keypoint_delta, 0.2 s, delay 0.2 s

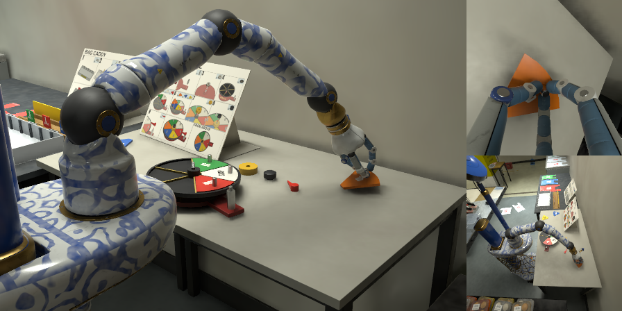R 343 528 1291, 52 84 15, 65 -27 -71, 8, tips 0 -12 146, 10 6 146, -11 6 146. Base. Camera 576, -1 35 94, 100 2 0

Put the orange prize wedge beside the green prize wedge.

R448421491480502520476508540t500508496i492495496m511494494 B500500500
